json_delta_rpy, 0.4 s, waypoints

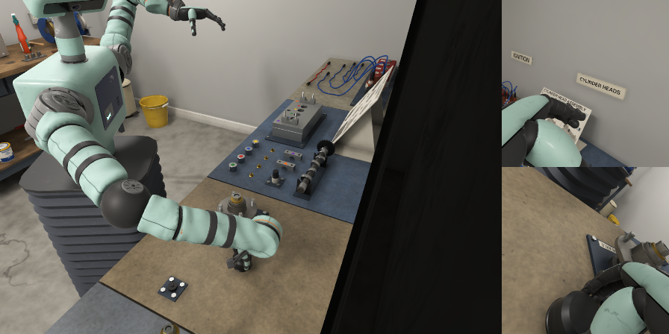R 459 -352 23, 0 -1 -100, -36 93 0, 46, tips 13 9 104, 18 68 105, 3 67 105. L 377 157 499, 44 -73 -52, -89 -45 -11, 81, tips 13 10 103, 18 -89 104, 3 -89 105. Base. Camera 458 -918 727, 4 82 -58, 100 -5 0

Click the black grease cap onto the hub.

{"right": {"position": {"x": -0.1, "y": -0.3, "z": 14.1}, "grip": 0.35, "thumb": {"thumb_x": 7.3, "thumb_y": 56.5, "thumb_z": -30.1}, "index": {"index_x": -1.6, "index_y": -40.0, "index_z": -16.1}, "middle": {"middle_x": 1.2, "middle_y": -25.1, "middle_z": -8.1}}, "left": {"position": {"x": 0.1, "y": 0.0, "z": 0.0}}}
